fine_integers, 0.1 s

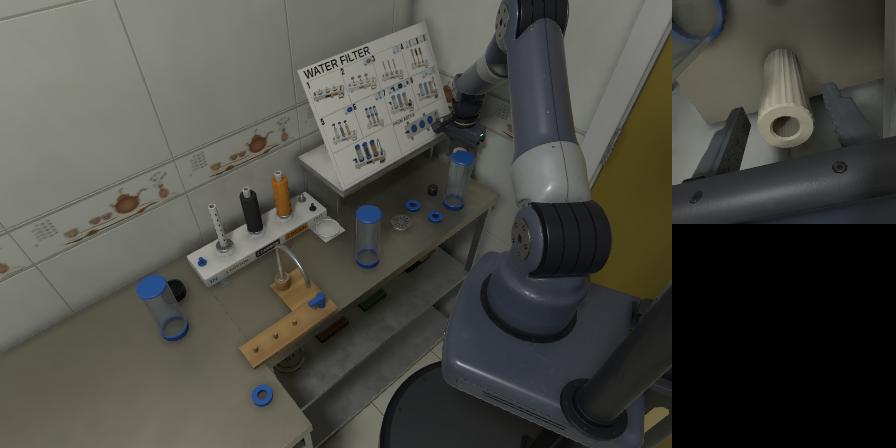R 310 -492 871, -4 -10 -99, 92 -39 0, 64. Base. Camera 141 544 1614, 35 -62 -71, -89 -46 -3
30994,-49222,87113,25667,16988,-1319,6358,0,0,0

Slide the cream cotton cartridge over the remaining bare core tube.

30976,-49215,87134,25664,16991,-1317,3058,5,1,0
